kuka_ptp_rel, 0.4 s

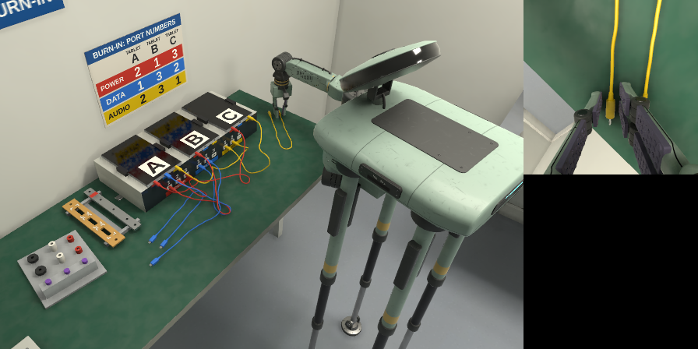R joints 61 98 -89 72 97 -93 38, 789 -258 19, 0 0 -100, 45 89 0, 23. Torso joints 594. Base. Camera -386 883 1125, 55 -49 -67, -65 -76 1

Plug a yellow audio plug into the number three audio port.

PTP_REL {A1 0.00, A2 -0.05, A3 -0.02, A4 0.03, A5 -0.03, A6 0.04, A7 0.03}
GRIP(0.0)
